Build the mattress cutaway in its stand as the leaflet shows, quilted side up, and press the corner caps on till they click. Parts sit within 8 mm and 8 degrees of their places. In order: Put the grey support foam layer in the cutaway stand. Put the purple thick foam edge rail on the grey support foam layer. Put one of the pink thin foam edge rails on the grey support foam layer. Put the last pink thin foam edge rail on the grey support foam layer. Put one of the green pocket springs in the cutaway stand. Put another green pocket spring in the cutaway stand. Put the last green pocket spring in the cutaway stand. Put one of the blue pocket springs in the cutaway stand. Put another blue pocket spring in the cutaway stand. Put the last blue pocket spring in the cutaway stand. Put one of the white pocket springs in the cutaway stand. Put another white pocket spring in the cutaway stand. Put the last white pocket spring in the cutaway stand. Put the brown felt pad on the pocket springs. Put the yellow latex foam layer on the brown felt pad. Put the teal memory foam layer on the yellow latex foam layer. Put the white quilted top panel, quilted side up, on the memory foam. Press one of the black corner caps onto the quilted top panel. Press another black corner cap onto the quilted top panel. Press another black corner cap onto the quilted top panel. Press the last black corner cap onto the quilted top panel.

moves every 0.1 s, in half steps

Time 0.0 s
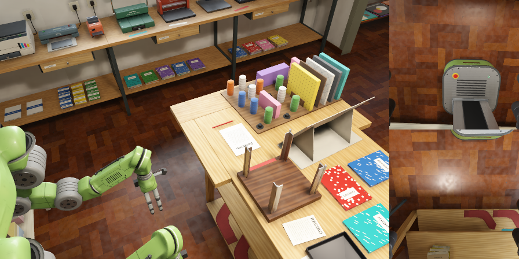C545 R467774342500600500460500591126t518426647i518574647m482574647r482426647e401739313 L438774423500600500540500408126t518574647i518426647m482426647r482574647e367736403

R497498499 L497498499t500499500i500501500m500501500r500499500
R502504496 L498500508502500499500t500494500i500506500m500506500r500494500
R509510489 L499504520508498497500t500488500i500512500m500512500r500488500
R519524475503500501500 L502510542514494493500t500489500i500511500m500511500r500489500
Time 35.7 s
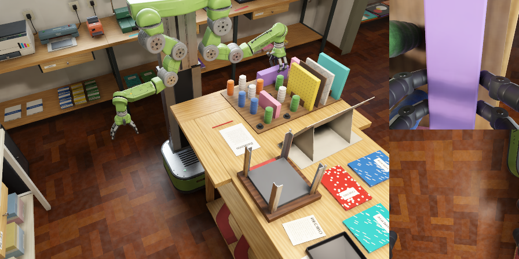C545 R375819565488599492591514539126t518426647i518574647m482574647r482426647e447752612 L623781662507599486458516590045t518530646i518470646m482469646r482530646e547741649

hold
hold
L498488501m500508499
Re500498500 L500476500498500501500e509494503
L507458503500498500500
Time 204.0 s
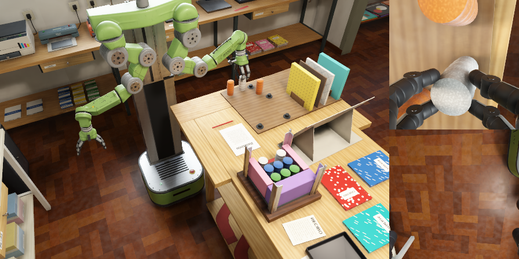C545 R331819536488599492591514539126t518426647i518574647m482574647r482426647e401739582 L562781641510597476461526589028t519522647i518477648m482477647r482522647e492743620

Lt500498500i500504499m500501500r500497499
L500500500t500495498i500509497m500506498r500491497
Lt500492497i500515495m500511496r500486496
Lt500490496i500517494m500514495r500485495
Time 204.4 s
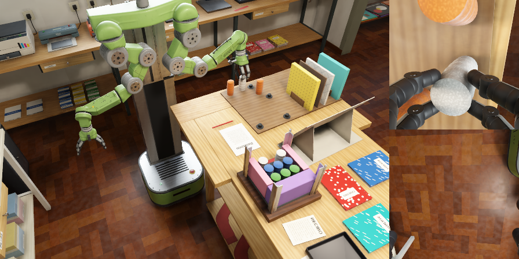C545 R331819536488599492591514539126t518426647i518574647m482574647r482426647e401739582 L562781641510597476461526589026t519520647i518479647m482478646r482521647e492743620

Lt500491497
Li500515495m500512496
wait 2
L499500498
L501500497
hold
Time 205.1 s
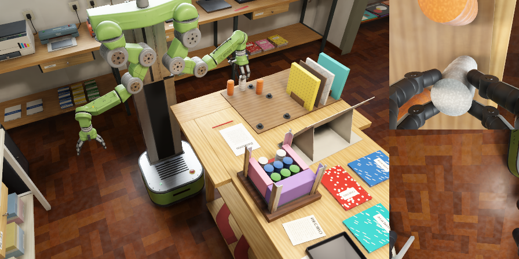C545 R331819536488599492591514539126t518426647i518574647m482574647r482426647e401739582 L562781641510597477461526589025t519520646i518479647m482479646r482521647e492743620

hold
hold
L499490498
L498478497
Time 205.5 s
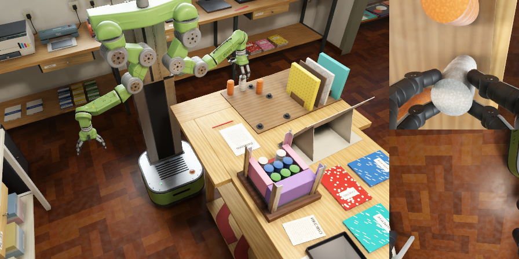C545 R331819536488599492591514539126t518426647i518574647m482574647r482426647e401739582 L562780641510597476461526589025t519520646i518479646m482479646r482521647e492743620

L501474484
L507480468499502498500
L513482440
L517480415
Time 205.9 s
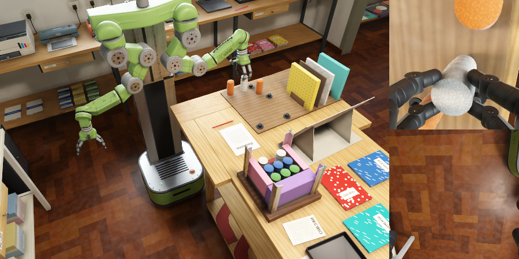C545 R331819536488599492591514539126t518426647i518574647m482574647r482426647e401739582 L564775632511597476462526589025t519520646i518479646m482480646r482521647e491740618

Re500498500 L520478399e499498484
L520476392e508502487
L519476390498502501500e511498488
L518476388497502502500e517492489
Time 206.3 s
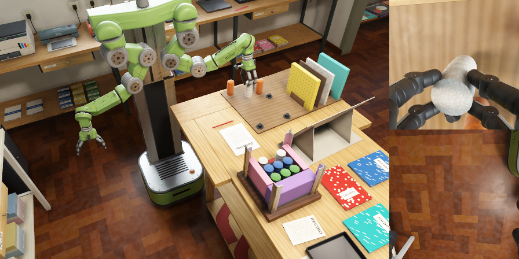C545 R331819536488599492591514539126t518426647i518574647m482574647r482426647e401739582 L569771610510597477463525589025t519520646i518479646m482480646r482521647e492740615

Re501506502 L518474388
L515474388496502501500
L513472387496502501500
L511472388
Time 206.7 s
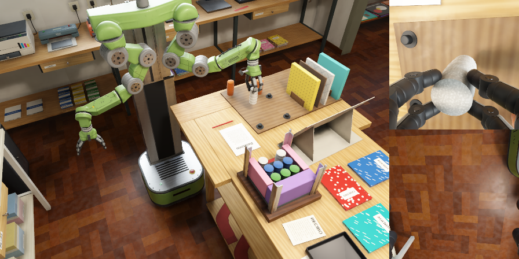C545 R331819536488599492591514539126t518426647i518574647m482574647r482426647e401740582 L572766586508597475463526589025t519520646i518479646m482480646r482521647e497737612

L508472388496500501500
L505472387494500499500
L504472388
L501472388496500498500
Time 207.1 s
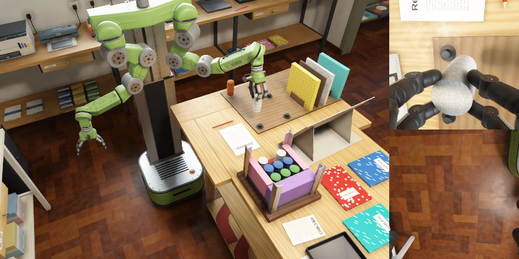C545 R331819536488599492591514539126t518426647i518574647m482574647r482426647e401740582 L573760563508596474463527589025t519520646i518479646m482480646r482521647e502733606

L498472387493500497500
L496472389
L496472389495500496500
L496472389495500496500
